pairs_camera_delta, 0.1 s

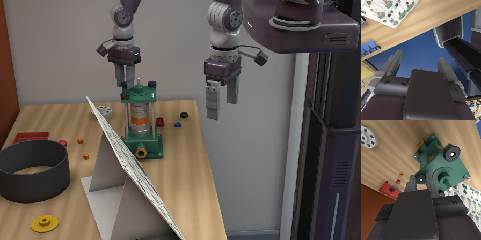R -176 -117 1709, 1 90 43, 86 21 -46, 28. L 104 -34 1297, 1 90 43, 50 -38 78, 94. Base. Camera 855, -1 -90 -44

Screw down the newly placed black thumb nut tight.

R: position x=+0 y=-1 z=+1 rotation rx=+0.3 ry=+22.1 rz=+10.7 grip=+10 | L: position x=+0 y=+0 z=+0 | base forward=+0 left=+0 turn_left=+0.0
